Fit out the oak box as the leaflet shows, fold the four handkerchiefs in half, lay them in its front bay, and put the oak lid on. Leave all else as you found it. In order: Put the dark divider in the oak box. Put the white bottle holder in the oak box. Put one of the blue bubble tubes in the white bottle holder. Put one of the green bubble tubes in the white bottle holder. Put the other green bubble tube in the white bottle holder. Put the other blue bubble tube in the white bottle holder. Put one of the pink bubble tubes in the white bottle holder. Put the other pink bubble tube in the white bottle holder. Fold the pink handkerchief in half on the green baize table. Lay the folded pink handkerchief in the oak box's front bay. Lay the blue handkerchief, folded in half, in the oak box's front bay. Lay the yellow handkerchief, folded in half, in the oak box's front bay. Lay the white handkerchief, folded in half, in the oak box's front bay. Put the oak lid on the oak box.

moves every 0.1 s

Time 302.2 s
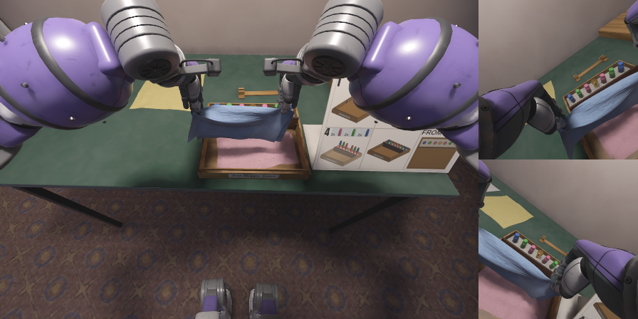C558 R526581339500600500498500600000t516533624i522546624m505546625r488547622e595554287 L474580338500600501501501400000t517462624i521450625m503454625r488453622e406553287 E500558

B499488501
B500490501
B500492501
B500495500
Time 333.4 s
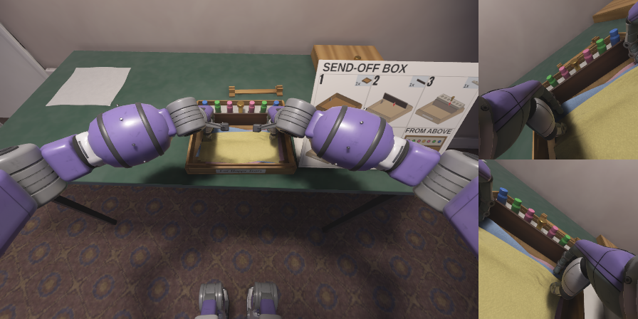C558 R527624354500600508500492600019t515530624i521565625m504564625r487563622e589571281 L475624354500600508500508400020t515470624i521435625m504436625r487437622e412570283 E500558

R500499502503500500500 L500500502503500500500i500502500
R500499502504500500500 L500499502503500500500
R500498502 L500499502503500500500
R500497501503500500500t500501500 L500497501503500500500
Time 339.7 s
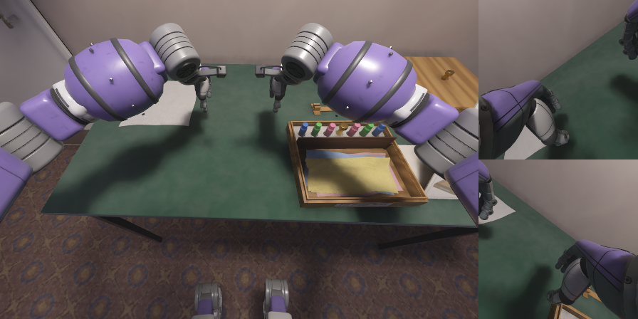C558 R527598363500600500500500600046t515516624i521577625m504577625r487577622e585560291 L474598363500600500500500400046t515484624i521423625m504423625r487422622e415558292 E500558

B513540499
B513541499
B513541499
B513541500
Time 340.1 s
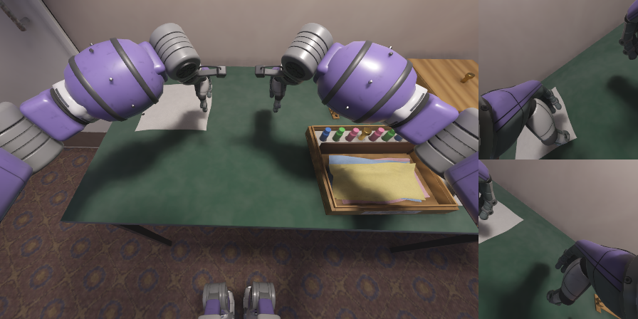C558 R527598363500600500500500600046t515516624i521577625m504577625r487577622e585560291 L474598363500600500500500400046t515484624i521423625m504423625r487422622e415558292 E500558

B512539500
B512538500
B512537499
B511536500
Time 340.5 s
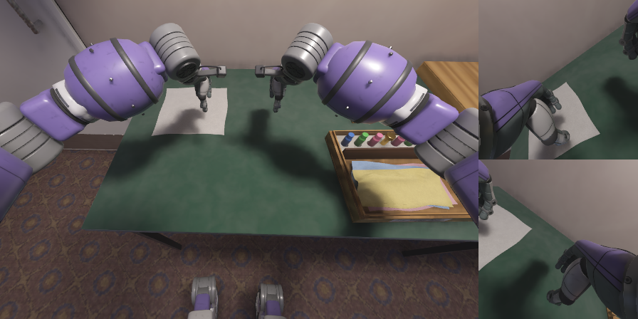C558 R527598363500600500500500600046t515516624i521577625m504577625r487577622e585560291 L474598363500600500500500400046t515484624i521423625m504423625r487422622e415558292 E500558

B511534500
B511533500
B510532499
B509531499
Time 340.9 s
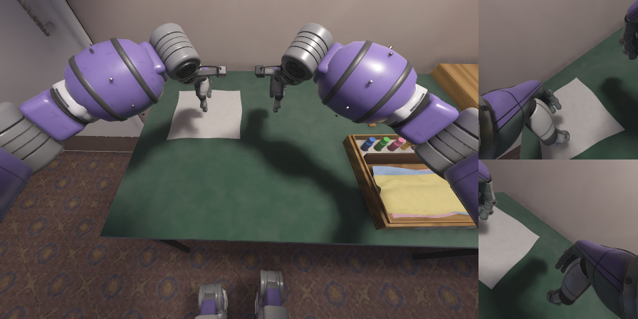C558 R527598363500600500500500600046t515516624i521577625m504577625r487577622e585560291 L474598363500600500500500400046t515484624i521423625m504423625r487422622e415558292 E500558

B509529500
B509527500
B508524500
B507523500
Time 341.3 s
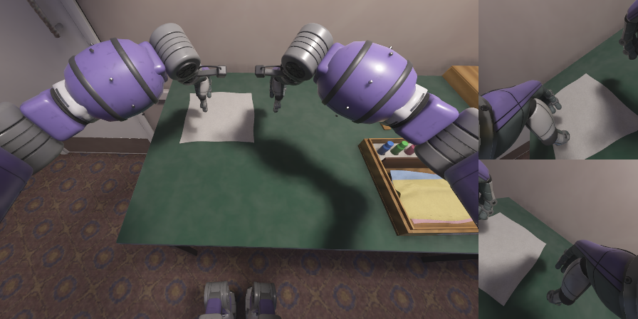C558 R527598363500600500500500600046t515516624i521577625m504577625r487577622e584560291 L475598363500600500500500400046t515484624i521423625m504423625r487422622e414558292 E500558

B506521500
B506519500
B506517500
B505515500
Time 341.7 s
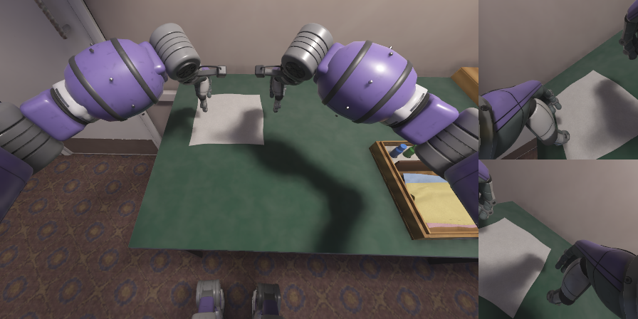C558 R527598363500600500500500600046t515516624i521577625m504577625r487577622e586560291 L475598363500600500500500400046t515484624i521423625m504423625r487422622e415558292 E500558

B504513499
B503511499
B502508500
B502506500
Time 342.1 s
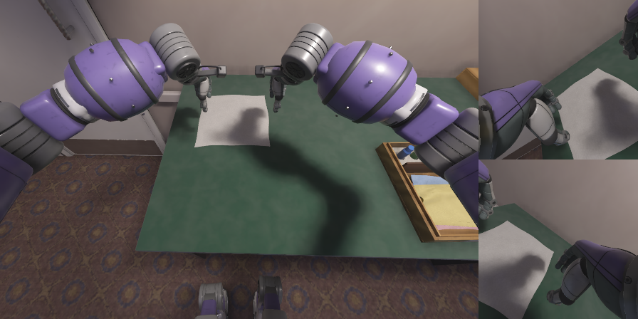C558 R527598363500600500500500600046t515516624i521577625m504577625r487577622e586560291 L475598363500600500500500400046t515484624i521423625m504423625r487422622e415558292 E500558

hold
hold
hold
hold
